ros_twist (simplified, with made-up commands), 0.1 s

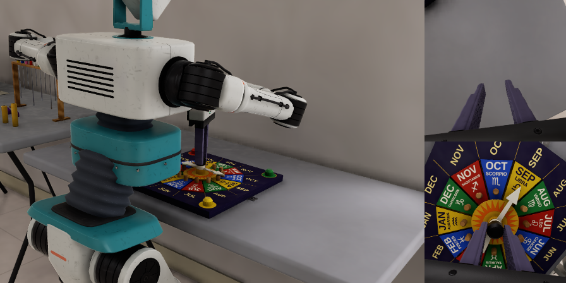R 352 -1 77, -1 0 -100, -92 -39 1, 31. L 377 428 113, 0 0 -100, -92 39 1, 40. Base. Camera -773 -906 573, 76 58 -29, 62 -79 4

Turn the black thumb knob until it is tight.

right_twist: {linear: {x: 0.000, y: 0.000, z: 0.000}, angular: {x: 0.00, y: 0.00, z: 0.37}}
right_gripper: {position: 0.041}
left_twist: {linear: {x: 0.000, y: 0.000, z: 0.000}, angular: {x: 0.00, y: 0.00, z: 0.00}}
left_gripper: {position: 0.040}
cmd_vel: {linear: {x: 0.000, y: 0.000}, angular: {z: 0.00}}
